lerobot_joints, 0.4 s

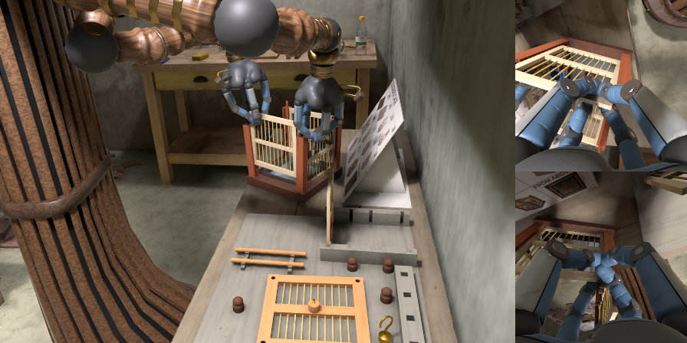R joints 20 76 -101 91 81 -78 -124, 634 36 203, -8 5 -100, -96 -28 6, 0, tips 0 -11 171, 10 -1 170, -3 4 167, -34 24 181. L joints -87 69 114 140 -46 -90 -39, 456 128 231, 20 -11 -97, -93 -33 -16, 0, tips 0 1 174, 8 -2 177, 4 -14 179, -6 -10 173. Torso joints 491. Camera 584 -1123 673, -9 89 -44, 100 7 -7
{"right_j1.pos": 20.5, "right_j2.pos": 76.0, "right_j3.pos": -101.2, "right_j4.pos": 91.4, "right_j5.pos": 80.6, "right_j6.pos": -77.9, "right_j7.pos": -123.7, "right_grip.pos": 0, "right_thumb_x.pos": 0.0, "right_thumb_y.pos": -11.5, "right_thumb_z.pos": 170.8, "right_index_x.pos": 9.8, "right_index_y.pos": -0.6, "right_index_z.pos": 170.2, "right_middle_x.pos": -3.0, "right_middle_y.pos": 4.2, "right_middle_z.pos": 166.6, "right_ring_x.pos": -34.2, "right_ring_y.pos": 23.7, "right_ring_z.pos": 180.9, "left_j1.pos": -86.8, "left_j2.pos": 69.4, "left_j3.pos": 113.6, "left_j4.pos": 140.4, "left_j5.pos": -45.6, "left_j6.pos": -90.5, "left_j7.pos": -38.6, "left_grip.pos": 0, "left_thumb_x.pos": 0.0, "left_thumb_y.pos": 1.1, "left_thumb_z.pos": 174.4, "left_index_x.pos": 7.8, "left_index_y.pos": -1.7, "left_index_z.pos": 177.4, "left_middle_x.pos": 4.1, "left_middle_y.pos": -13.6, "left_middle_z.pos": 179.3, "left_ring_x.pos": -6.2, "left_ring_y.pos": -10.3, "left_ring_z.pos": 173.3, "t1.pos": 490.8}

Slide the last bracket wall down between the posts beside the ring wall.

{"right_j1.pos": 20.4, "right_j2.pos": 76.4, "right_j3.pos": -101.4, "right_j4.pos": 90.7, "right_j5.pos": 79.8, "right_j6.pos": -78.2, "right_j7.pos": -122.9, "right_grip.pos": 13, "right_thumb_x.pos": 0.0, "right_thumb_y.pos": -21.7, "right_thumb_z.pos": 176.1, "right_index_x.pos": 20.6, "right_index_y.pos": -2.3, "right_index_z.pos": 176.3, "right_middle_x.pos": -3.7, "right_middle_y.pos": 20.9, "right_middle_z.pos": 175.8, "right_ring_x.pos": -13.9, "right_ring_y.pos": 0.1, "right_ring_z.pos": 174.3, "left_j1.pos": -87.0, "left_j2.pos": 69.4, "left_j3.pos": 114.0, "left_j4.pos": 141.3, "left_j5.pos": -46.0, "left_j6.pos": -90.9, "left_j7.pos": -38.9, "left_grip.pos": 0, "left_thumb_x.pos": 0.0, "left_thumb_y.pos": -21.9, "left_thumb_z.pos": 155.3, "left_index_x.pos": -32.0, "left_index_y.pos": -0.4, "left_index_z.pos": 142.1, "left_middle_x.pos": 0.0, "left_middle_y.pos": 31.9, "left_middle_z.pos": 141.2, "left_ring_x.pos": 24.3, "left_ring_y.pos": -0.3, "left_ring_z.pos": 146.2, "t1.pos": 490.9}
